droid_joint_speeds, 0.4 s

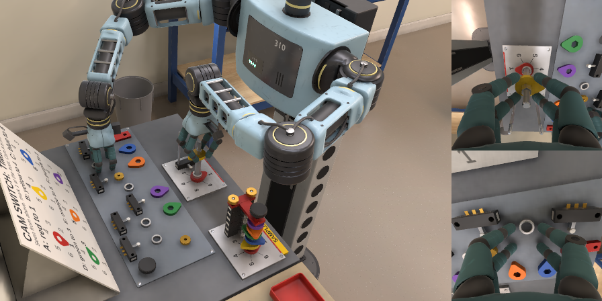R joints 78 41 -96 89 -99 76 -26, 503 -189 20, 0 0 -100, -24 -97 0, 33, tips 18 -25 131, 19 25 131, -19 25 131, -19 -25 131. L joints 85 19 -94 119 -96 88 95, 317 -5 109, 0 0 -100, 100 -9 0, 20, tips 19 18 131, 19 -18 131, -19 -17 130, -19 17 131. Torso joints 730. Camera 853 699 887, -50 -56 -65, -79 60 9

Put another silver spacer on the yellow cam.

[0.00, 0.00, 0.00, 0.00, 0.00, 0.00, 0.00, 0.70, 0.000, 0.000, 0.000, 0.000, 0.000, 0.000, 0.000, 0.000, 0.002, 0.000, 0.003, 0.000, -0.07, -0.01, -0.16, -0.05, -0.14, -0.13, -0.01, 0.96, 0.000, 0.000, 0.000, 0.000, 0.000, 0.000, 0.000, 0.000, 0.000, 0.000, -0.001, -0.002, 0.001]
